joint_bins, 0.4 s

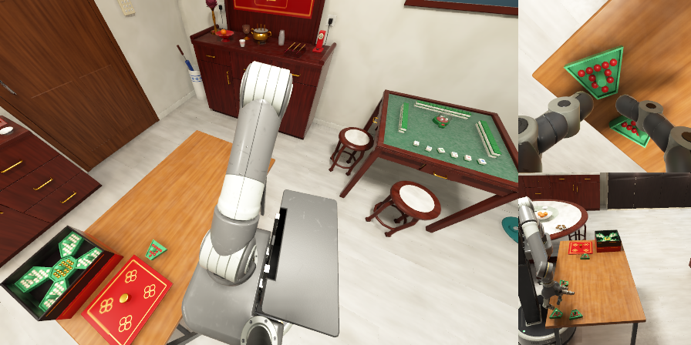R joints 98 39 14 95 -21 58 -132, 115 -568 102, 8 5 -99, 83 55 10, 21, tips 0 -23 176, 30 125 156, 0 21 179, -30 123 159. Torso joints 751. Base. Head -76 53. Camera -41 84 812, 15 -58 -80, -97 -25 0

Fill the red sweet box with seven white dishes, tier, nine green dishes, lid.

128 130 128 128 128 126 129 36 128 128 128 128 128 128 128 128 128 128 128 128 128 128 128 128 128 128
